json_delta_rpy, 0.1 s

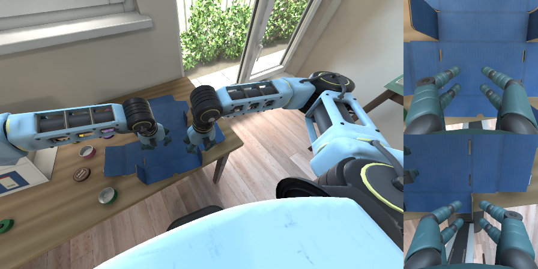R 358 -105 97, 10 6 -99, 0 -100 -6, 29, tips 19 -23 131, 19 22 131, -19 22 131, -19 -22 131. L 451 42 68, 25 0 -97, 0 -100 0, 36, tips 19 26 131, 19 -26 131, -19 -26 131, -19 26 131. Base. Head -20 55. Camera 121 -26 535, 53 -20 -82, -35 -94 0

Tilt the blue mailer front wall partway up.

{"right": {"position": {"x": -0.1, "y": -0.6, "z": -6.6}, "rotation": {"roll": -0.5, "pitch": -0.3, "yaw": 0.1}, "grip": 0.27}, "left": {"position": {"x": 0.0, "y": -0.1, "z": -10.3}}}
